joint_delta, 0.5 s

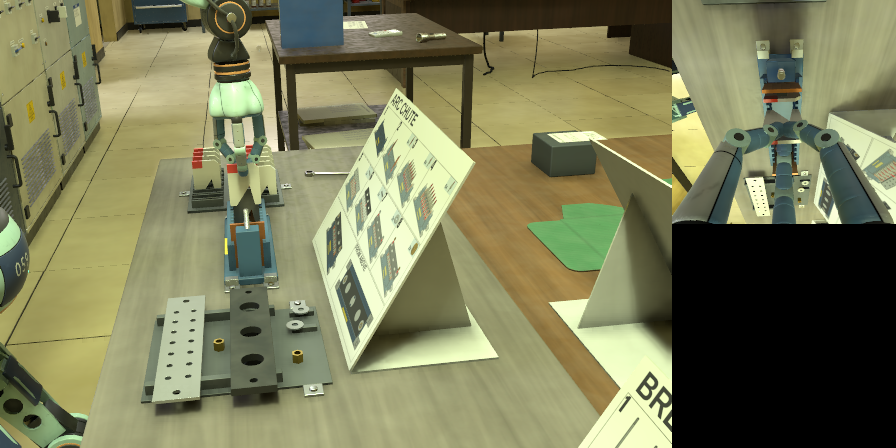R joints -6 21 110 -5 40 42, 453 41 135, 3 -4 -100, 85 -53 5, 0, tips 0 -7 146, 6 2 145, -10 6 146. Torso joints 283. Base. Camera 448 -1238 530, 12 92 -37, 99 -14 -3

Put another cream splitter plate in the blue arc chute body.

R500517505498477503514t500517489i478488483m524487483 B500500500
